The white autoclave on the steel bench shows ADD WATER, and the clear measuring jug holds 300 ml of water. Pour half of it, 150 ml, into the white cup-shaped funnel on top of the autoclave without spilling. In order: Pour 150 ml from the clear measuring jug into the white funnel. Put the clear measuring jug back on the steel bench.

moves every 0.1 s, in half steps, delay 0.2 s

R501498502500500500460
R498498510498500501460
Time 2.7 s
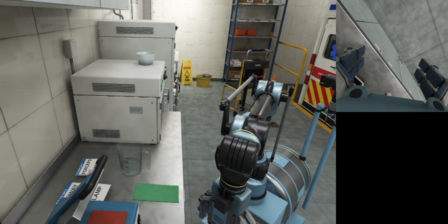C524 R543634352500600500569500427120

R494500521497498503460
R486500544494496505460
R474502568489496509460
R468502591486494512460
R465502602485494513460
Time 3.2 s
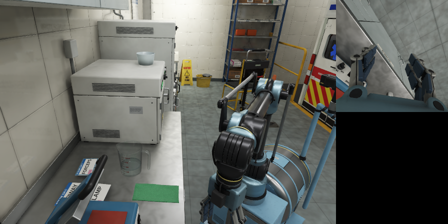C524 R540634358498600497570499428077

R467500608483494514482
R467500611485494516500
R468500610485492516500
R468498610485492516500
R470496611485494516500
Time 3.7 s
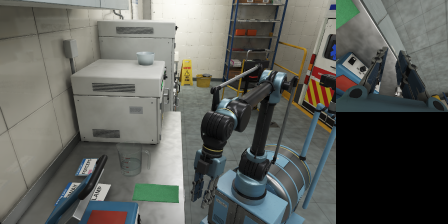C524 R530636385487597482574498433028

R470498611483494514500
R470498611483492514500
R468498613486492515500
R467500611486494515500
R466502610485494516500
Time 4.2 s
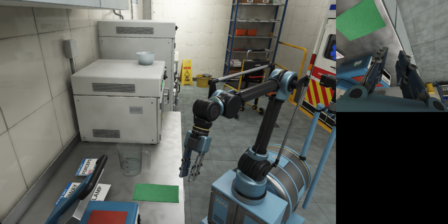C524 R522636413477591466579497439028

R466502610485494516500
R463502609486494515500
R459504608486494515500
R454508606485494513500
R452512603485494513500
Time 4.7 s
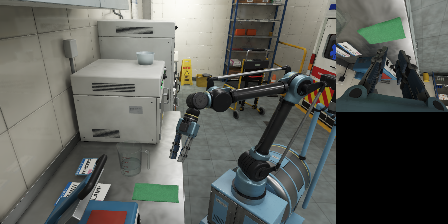C524 R512637442468581451583499444028

R448514601486494515500
R443518592486494515500
R441522581486494512500
R450520562489496509500
R466514540494498505500
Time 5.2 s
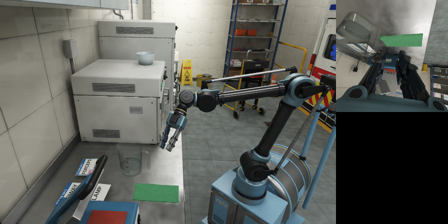C524 R498641467462569438586502449028

R483506520497498503500
R494502508
hold
hold
hold
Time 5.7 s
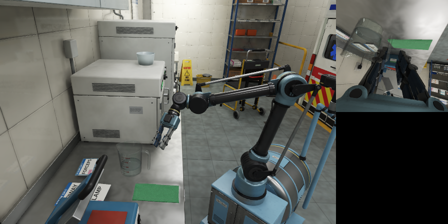C524 R492644474461564434587503451028

hold
hold
R503496503
hold
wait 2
R497502497
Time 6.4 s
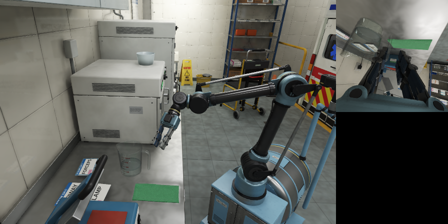C524 R492644474461564434587503451028

R492510491498500501500
R481522485495500504500
R473532481493498504500
R468538472494494502500
R468540464497488503500
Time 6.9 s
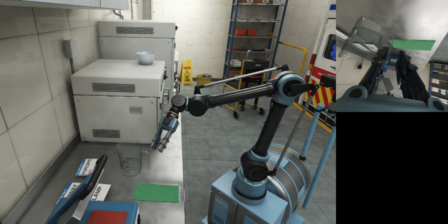C524 R489647471460562433587504451028

R474538461498484501500
R478532466500480500500
R483524472500480500500
R490516479500484500500
R495510486500488500500
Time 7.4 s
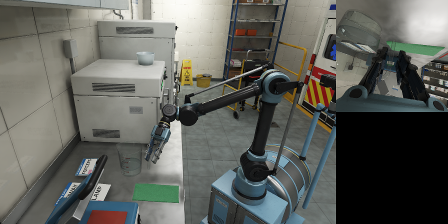C524 R481657462468560427593504463028

R498506491500490500500
hold
hold
hold
R501498502500500500472
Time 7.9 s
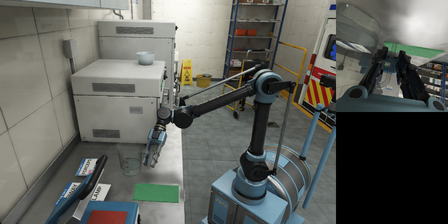C524 R480660458475560424596504471028

hold
hold
hold
hold
hold
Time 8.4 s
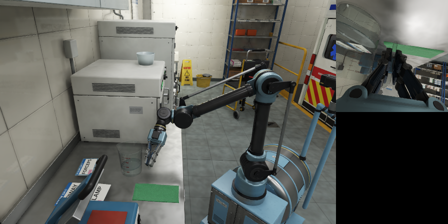C524 R480660458475560424596504471009

R501492502
R501484502
R502468499
R502448496
R505424493
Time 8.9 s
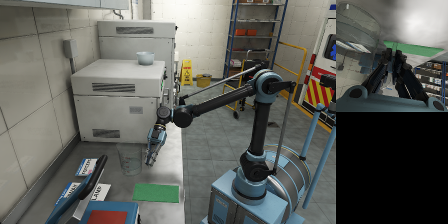C524 R480658458476561424596502471009

R505404490
R505392488498502504500
R502388487498504504500
R502386490497506503500
R500386494497510503500
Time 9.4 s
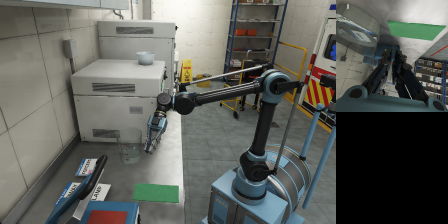C524 R481636455475561425595503470009

R500386500498514504500
R498384504500518503500
R495384510500520503500
R492386512498522504500
R492388518497524503500
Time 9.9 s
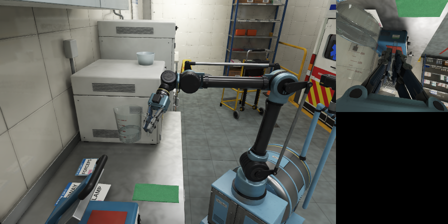C524 R480607454466561429591502459009

R491388524496526501500
R489388530496528498500
R488390535493530495500
R487392540490532495500
R485394547489532494500
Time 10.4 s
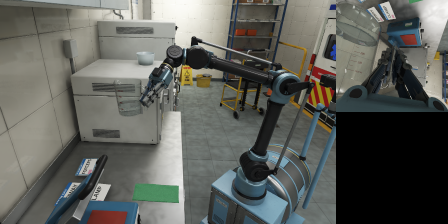C524 R478578460452561437579499438009

R485398553488532492500
R481404557485534492500
R483412563483534493500
R481416567483532493500
R482422571481530493500
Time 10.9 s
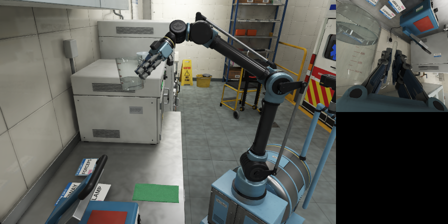C524 R473552472440560447556484419009

R479428577481530493500
R480432581479532494500
R480438587480530496500
R482444592479530497500
R479450598476530497500
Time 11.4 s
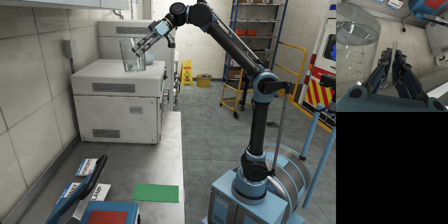C524 R468533491431557455529464411009

R480456602476528497500
R481464609477526498500
R484474612477526501500
R485482614477524501500
R484492612480520501500
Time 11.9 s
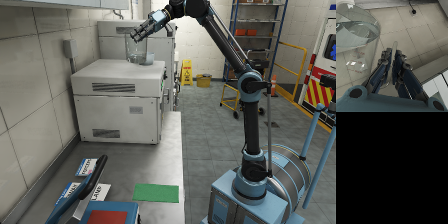C524 R463522517423551461505444417009

R487500610482518500500
R489504600483514502500
R491506590487510503500
R492508579491508502500
R495506568493506501500
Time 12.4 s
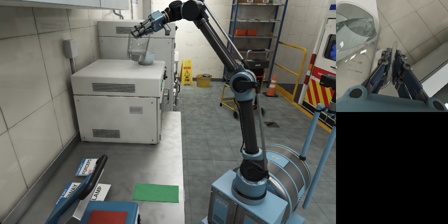C524 R458522544417543464494429430009

R495506555494504500500
R497504545496502501500
R498502531
R501500523
R502498511
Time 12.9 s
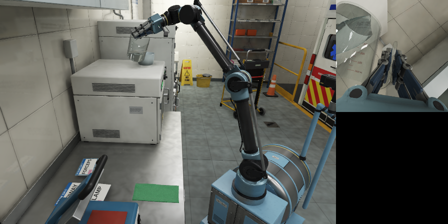C524 R456524558415540465492425435009

hold
hold
hold
hold
hold
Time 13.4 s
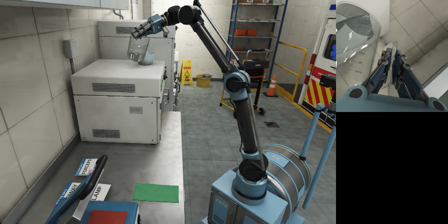C524 R456524560415540465492425435009

hold
hold
hold
hold
hold
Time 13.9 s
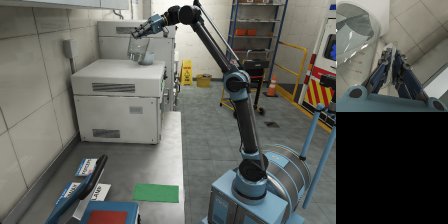C524 R456524560415540465492425435009

hold
hold
hold
hold
hold
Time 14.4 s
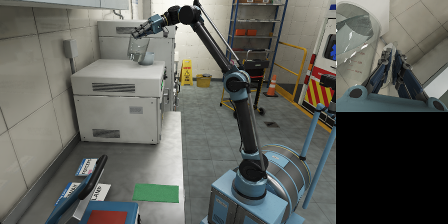C524 R456524560415540465492425435009

hold
hold
hold
hold
hold
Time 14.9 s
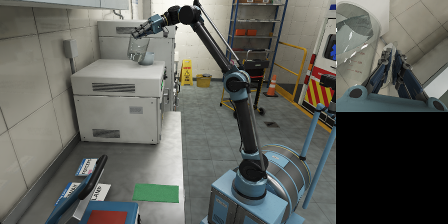C524 R456524560415540465492425435009

hold
hold
hold
hold
hold
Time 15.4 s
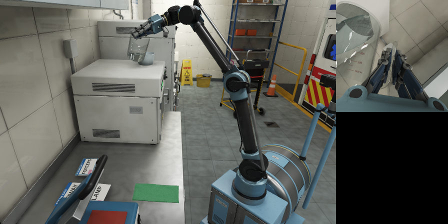C524 R456524560415540465492425435009

hold
hold
hold
hold
hold
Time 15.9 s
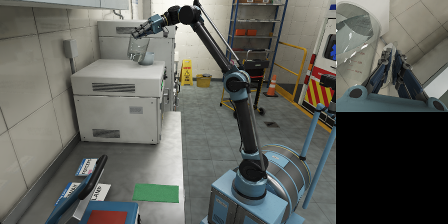C524 R456524560415540465492425435009

hold
hold
hold
hold
hold
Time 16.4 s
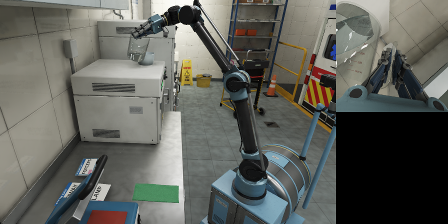C524 R456524560415540465492425435009

hold
hold
hold
hold
hold
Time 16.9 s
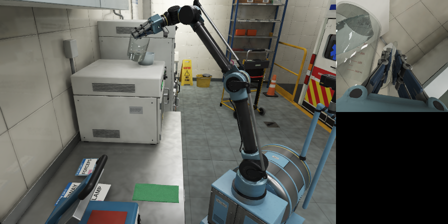C524 R456524560415540465492425435009

hold
hold
hold
hold
hold
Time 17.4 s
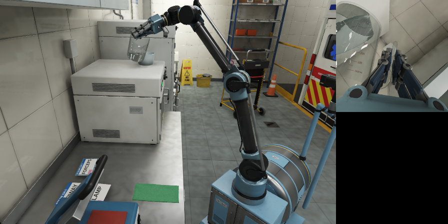C524 R456524560415540465492425435009

hold
hold
hold
hold
hold
